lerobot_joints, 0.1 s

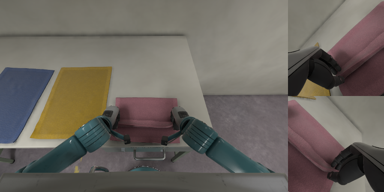R joints 8 30 -49 133 -10 -88 55, 339 -128 833, 2 0 -100, 100 0 2, 15, tips 15 32 125, 21 62 125, 4 62 125. L joints 9 28 -50 131 -11 -88 55, 343 118 832, 2 0 -100, -100 0 -2, 15, tips 15 -32 124, 21 -62 126, 4 -62 125. Torso joints 333. Base. Head 0 57. Camera 129 0 1375, 54 0 -84, 0 -100 0
{"right_j1.pos": 7.6, "right_j2.pos": 30.1, "right_j3.pos": -48.5, "right_j4.pos": 132.7, "right_j5.pos": -10.3, "right_j6.pos": -87.6, "right_j7.pos": 54.8, "right_grip.pos": 16, "right_thumb_x.pos": 15.3, "right_thumb_y.pos": 31.9, "right_thumb_z.pos": 124.7, "right_index_x.pos": 20.9, "right_index_y.pos": 61.8, "right_index_z.pos": 125.4, "right_middle_x.pos": 4.1, "right_middle_y.pos": 62.2, "right_middle_z.pos": 125.3, "left_j1.pos": 9.0, "left_j2.pos": 28.2, "left_j3.pos": -49.8, "left_j4.pos": 131.4, "left_j5.pos": -11.1, "left_j6.pos": -88.4, "left_j7.pos": 54.9, "left_grip.pos": 16, "left_thumb_x.pos": 14.6, "left_thumb_y.pos": -31.8, "left_thumb_z.pos": 124.5, "left_index_x.pos": 20.9, "left_index_y.pos": -61.6, "left_index_z.pos": 125.6, "left_middle_x.pos": 4.3, "left_middle_y.pos": -62.4, "left_middle_z.pos": 125.5, "t1.pos": 332.7, "forward.pos": 0.0, "left.pos": 0.0, "turn_left.pos": 0.0, "pan.pos": 0.0, "tilt.pos": 57.2}

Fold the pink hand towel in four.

{"right_j1.pos": 8.5, "right_j2.pos": 29.6, "right_j3.pos": -47.9, "right_j4.pos": 132.4, "right_j5.pos": -8.2, "right_j6.pos": -88.9, "right_j7.pos": 54.1, "right_grip.pos": 20, "right_thumb_x.pos": 15.3, "right_thumb_y.pos": 30.9, "right_thumb_z.pos": 124.7, "right_index_x.pos": 20.9, "right_index_y.pos": 62.8, "right_index_z.pos": 125.4, "right_middle_x.pos": 4.1, "right_middle_y.pos": 63.2, "right_middle_z.pos": 125.3, "left_j1.pos": 9.8, "left_j2.pos": 27.7, "left_j3.pos": -49.1, "left_j4.pos": 131.1, "left_j5.pos": -8.9, "left_j6.pos": -89.8, "left_j7.pos": 54.1, "left_grip.pos": 21, "left_thumb_x.pos": 14.6, "left_thumb_y.pos": -29.8, "left_thumb_z.pos": 124.5, "left_index_x.pos": 20.9, "left_index_y.pos": -63.6, "left_index_z.pos": 125.6, "left_middle_x.pos": 4.3, "left_middle_y.pos": -63.4, "left_middle_z.pos": 125.5, "t1.pos": 332.7, "forward.pos": 0.0, "left.pos": 0.1, "turn_left.pos": 0.0, "pan.pos": 0.0, "tilt.pos": 57.2}
